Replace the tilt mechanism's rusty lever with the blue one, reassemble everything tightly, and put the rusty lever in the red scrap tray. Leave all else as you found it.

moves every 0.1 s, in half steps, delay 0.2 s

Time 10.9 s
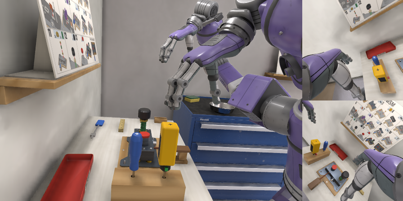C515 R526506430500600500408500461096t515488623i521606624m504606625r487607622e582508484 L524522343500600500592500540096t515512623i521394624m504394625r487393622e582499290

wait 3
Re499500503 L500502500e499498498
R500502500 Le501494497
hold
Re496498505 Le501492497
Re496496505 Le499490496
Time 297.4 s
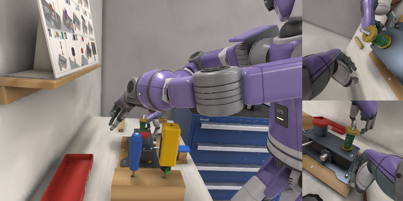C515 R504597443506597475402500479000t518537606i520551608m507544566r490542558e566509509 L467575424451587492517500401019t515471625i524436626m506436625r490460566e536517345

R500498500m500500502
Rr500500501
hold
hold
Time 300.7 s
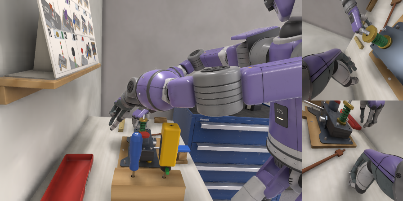C515 R494601471500600500428500430000t517537606i519551608m507544567r490541560e564507509 L467575424451587492517500401019t515471625i524436626m506436625r490460566e536517345

Rt500498500
Rt500497500i500502500
Rt500495501i499507500m500500502r500500501
Rt500492502i498511500r500499503
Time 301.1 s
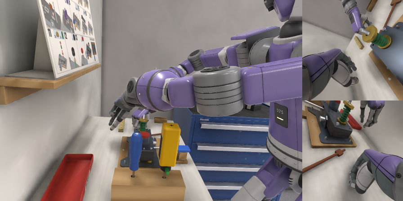C515 R494601471500600500429500430000t517536606i519552608m507544568r490541560e564507509 L467575424451587492517500401019t515471625i524436626m506436625r490460566e536517345

Rt500495501m500500502r500499504
Rt500499500m500500502r500499504
Ri500502500m500500502
Rm500500502
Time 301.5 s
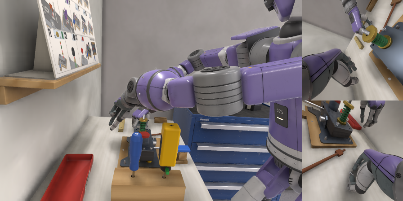C515 R494601471500600500428500430010t517529607i518563608m507544570r490540564e564507509 L467575424451587492517500401019t515471625i524436626m506436625r490460566e536517345

Rm500500502r500500501
Rm500500503
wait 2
R503500498
R507500496
R508500495
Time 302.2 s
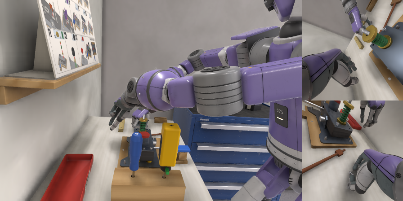C515 R494601471500600500428500430009t517530607i518564608m507544574r490540566e564507509 L467575424451587492517500401019t515471625i524436626m506436625r490460566e536517345

R507500496
hold
hold
hold
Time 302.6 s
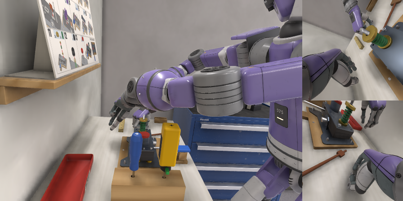C515 R495601470500600500428499430009t517530607i518564608m507544574r490540566e565507509 L467575424451587492517500401019t515471625i524436626m506436625r490460566e536517345

R502502499
hold
R502504499
hold
R501504502
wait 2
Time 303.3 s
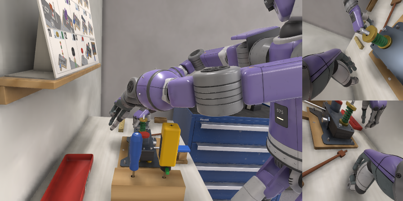C515 R496601470500600500428499430009t517530607i518564608m507544574r490540566e565507509 L467575424451587492517500401019t515471625i524436626m506436625r490460566e536516345

hold
Rt500505500i500495500
hold
R500502500
Ri500496501
Ri500496501
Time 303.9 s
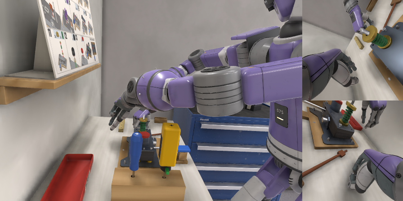C515 R496601470500600500428499430004t517534606i518560607m507544574r490540566e565507509 L468575424451587492517500401019t515471625i524436626m506436625r490460566e536517345

Rt500501500i500495500
R501504502t500502500i500495500
Rt500500499i500499499
Rt501502498i501498498m500500498r500500498
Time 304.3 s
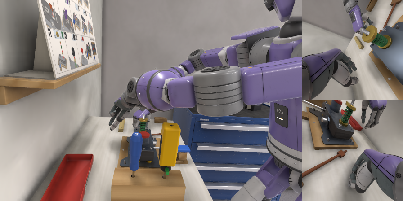C515 R495601470500600500428499430000t517535607i518556608m507544574r490540566e565507509 L467575423451587492517500401019t515471625i524436626m506436625r490460566e536517345

Rm500500497r500500497
Rm500500497r500500497
Rt500502499i500498500m500500497r500500497
Rm500500497r500500497
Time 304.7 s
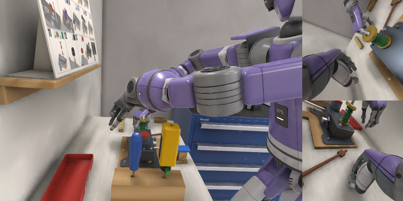C515 R495601470500600500428499430000t518536606i519555607m507544572r490540564e565507509 L467575424451587492517500401019t515471625i524436626m506436625r490460566e536517345

Rm500500497
Rm500500497r500501498
R500496500
R500488500502500499500
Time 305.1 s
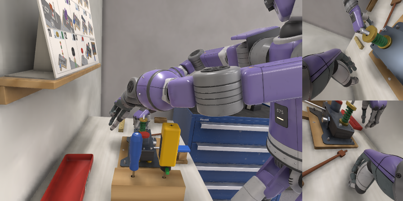C515 R496601470500600500428499430000t518536606i519555607m507544569r490540561e565507509 L467575424451587492517500401019t515471625i524436626m506436625r490460566e536517345

R500482500
R500480500
R500484500m500500501
hold
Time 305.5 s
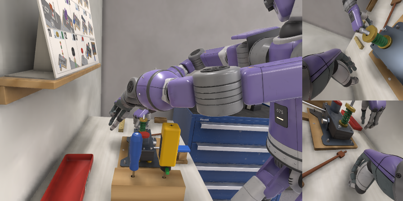C515 R496599470500600500428500430000t518536606i519555608m507544567r490541560e565506509 L467575424451587492517500401019t515471625i524436626m506436625r490460566e536517345

Rr500500501
hold
hold
R497488499497500495500
R496478498492498491500
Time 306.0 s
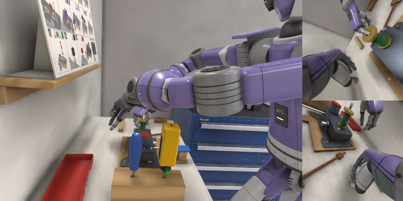C515 R496597470500600500428500430000t518536606i519555608m507544568r490541560e566505510 L467575424451587492517500401019t515471625i524436626m506436625r490460566e536517345

R495470496488500489500
R496470493484502487500
R495468492483504485500
R495470489482504483500
